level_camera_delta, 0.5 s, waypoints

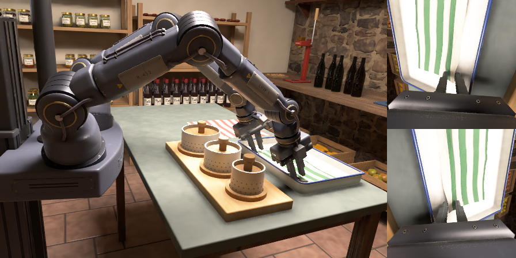R 331 390 826, 39 91 16, 84 -42 34, 18. L 250 389 1024, 39 91 16, -84 42 -35, 18. Base. Camera 417, 1 31 95, 100 -5 0

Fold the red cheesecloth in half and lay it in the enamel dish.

R487471495 L488471495 B500500500
